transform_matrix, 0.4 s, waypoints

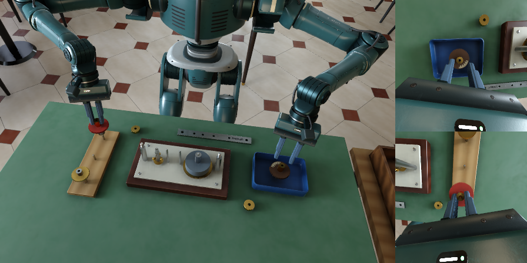R 423 -272 959, 31 9 -95, 29 -96 0, 16. L 466 299 949, 30 -9 -95, -28 -96 0, 32. Base. Camera 924 87 1586, -62 -6 -78, -13 99 3
right matrix: 0.906 0.286 0.312 0.423 0.272 -0.958 0.089 -0.272 0.325 0.004 -0.946 0.959; gripper: 0.016
left matrix: 0.912 -0.276 0.303 0.466 -0.261 -0.961 -0.090 0.299 0.316 0.003 -0.949 0.949; gripper: 0.032
base: 0.000 0.000 0.000

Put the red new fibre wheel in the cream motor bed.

right matrix: 0.872 0.399 0.284 0.438 0.382 -0.917 0.116 -0.220 0.307 0.007 -0.952 1.034; gripper: 0.000
left matrix: 0.913 -0.275 0.301 0.444 -0.260 -0.961 -0.089 0.296 0.314 0.003 -0.949 0.969
